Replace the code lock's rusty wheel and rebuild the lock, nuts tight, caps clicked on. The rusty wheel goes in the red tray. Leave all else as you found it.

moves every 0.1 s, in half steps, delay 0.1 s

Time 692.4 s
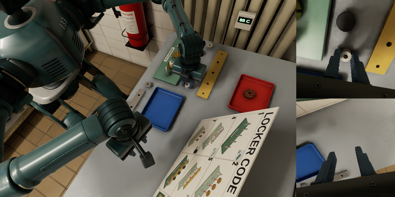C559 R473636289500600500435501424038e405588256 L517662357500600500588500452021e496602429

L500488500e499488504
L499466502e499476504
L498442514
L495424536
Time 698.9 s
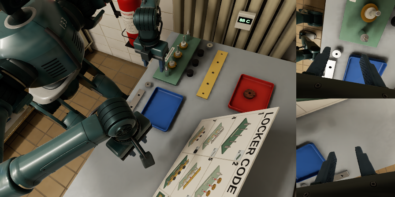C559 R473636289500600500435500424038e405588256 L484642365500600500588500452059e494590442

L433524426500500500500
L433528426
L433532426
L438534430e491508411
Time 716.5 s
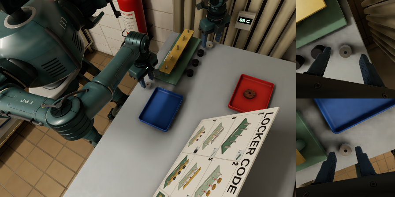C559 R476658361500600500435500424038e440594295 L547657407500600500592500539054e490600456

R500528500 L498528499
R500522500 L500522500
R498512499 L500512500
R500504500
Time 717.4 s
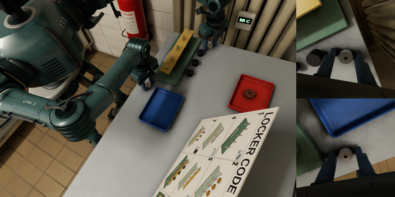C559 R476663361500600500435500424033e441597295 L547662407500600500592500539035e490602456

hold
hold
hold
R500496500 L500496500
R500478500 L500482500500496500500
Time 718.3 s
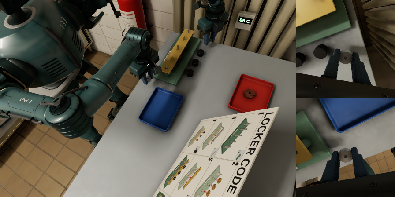C559 R479649363500600500435500424024e441590298 L543651409500600500585500552023e488599460

R567436534 L448442525500462500500e473478546
R573464536 L442450530501462503500e468484548
R567490532 L437456532499462502500
R544512520 L440474531499466502500
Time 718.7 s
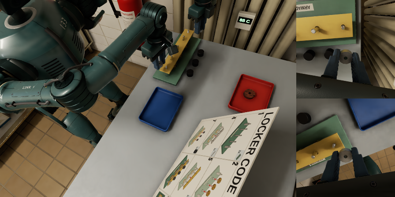C559 R492640369499600500435499424024e443588310 L533641414501600500570500572023e483596468

R520522509 L447492527501470503500
R508518502 L465510516501480503500
R502508501 L486520506500488500500
L496516501
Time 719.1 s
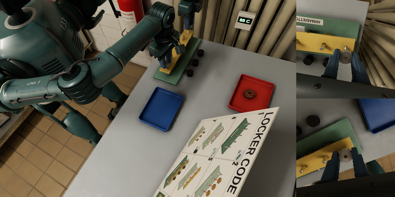C559 R497643372500600500435500424024e445590317 L524640419500600500555500583023e477596477

hold
L500500500
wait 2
L502502501
R500504500 L503502503
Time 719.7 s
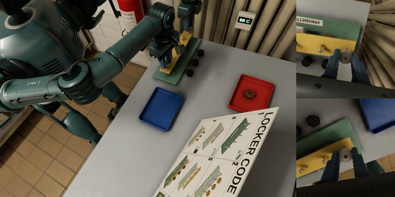C559 R497644371500600500435500424024e445590317 L523642419500600500554500584023e476597477

R500508500 L501506503
R500510500 L500510500
R500510500 L500512500
R500512500 L500512500
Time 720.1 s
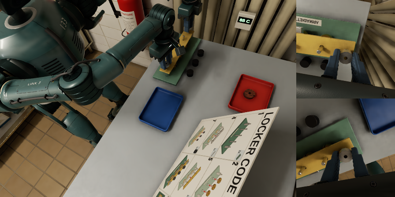C559 R497645371500600500435500424024e445591317 L524644419500600500554500584023e476598477

R500512500 L500512500
R500510500 L500510500
R500506500 L500506500
hold
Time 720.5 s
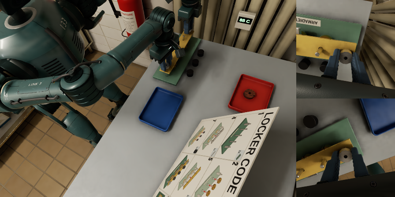C559 R496647372500600500435500424024e445592317 L524646419501600500554500584023e476598477

hold
R500504500500546500500 L499500502502534501500
R500504500500592500500 L499500502500568500500
R500504500500610500500 L499502502500580500500
R500504500500610500500 L499502502500580500500
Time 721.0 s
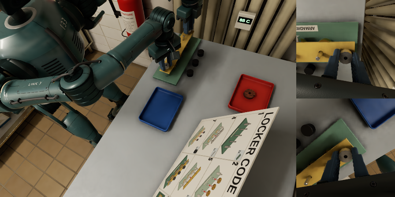C559 R496647372500600500414500449024e445592317 L524646419501600500573500568023e476599477

R500504500500610500500 L499502502500580500500e501494498
R500504500500610500500 L499502502500582500500
R500504500500612500500 L499502502500582500500
R500504500500612500500 L499502502500582500500
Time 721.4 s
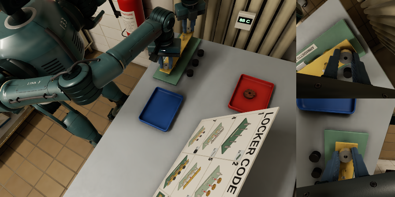C559 R496647372500600500404500528024e445590317 L524646419500600500599500515023e476598477

R500504500500612500500 L501502503500582500500
R502504501500612500500 L501502503500582500500
R502504501500612500500e498484506 L501502503500582500500
R502504501500610500500 L501502503497582501500
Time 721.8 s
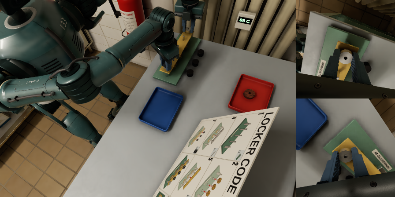C559 R496647372500600500455500590024e444589317 L524646419500600500590500456023e476599477

R502504501500612500500 L501502503497582501500
R502504501500612500500 L501502503500582500500e497494501
R502504501500610500500 L501502503500580500500
R502504501500612500500 L502502501500580500500
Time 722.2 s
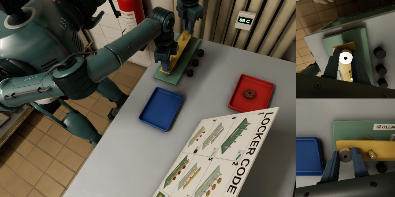C559 R496647372500600500535500594024e444586318 L524646419500600500548500412023e476598477

R502504501500612500500 L502502501498582499500
R502504501500610500500 L502502501498582499500
R502504501500610500500 L502502501498580499500
R502504501500610500500 L502502501497580501500
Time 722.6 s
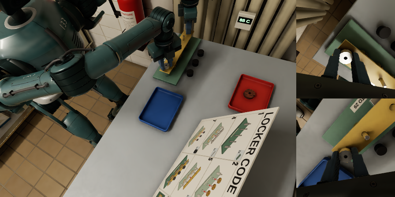C559 R496647372500600500593500538024e443583319 L524646419500600500489500401023e476599477

R500502500500610500500 L502502501497582501500
R500502500500604500500 L502500501498576499500e497498503
R500502500500564500500 L502500501498546499500
R500502500500522500500 L502500501498516499500
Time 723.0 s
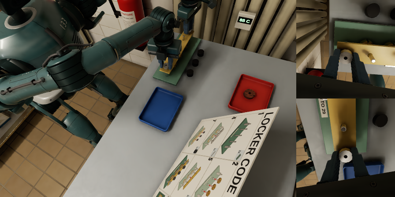C559 R496648372500600500591500459024e442580320 L524646419500600501435501424023e476599477

R500502500500504500500
hold
R500502500500498500512 L502502501499496502513
R500502500500486500500 L502502501500486500500
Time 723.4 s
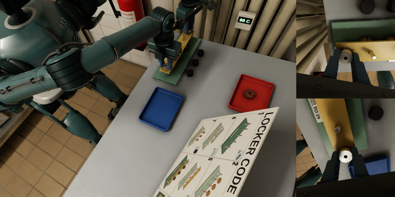C559 R496648372500600500587500450024e442580320 L524646419500600500430501429023e476599477

R500502500500470500500 L500500500498470499500
R500500500500438500500 L498498499498438499500
R500500500500406500500 L500500500500406500500
R502500501500394500500 L501502498502392501500e501494498
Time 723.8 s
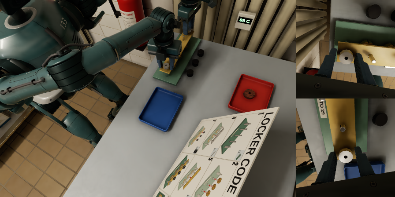C559 R496648372500600500596500473036e443581320 L524646420500600500450500413036e476599478

R502500501500392500500 L501500498502390501500
R500500500500390500500 L500498500500390500500
R500500500500390500500 L499500502500390500500
R500500500500392500500 L500500500502390501500
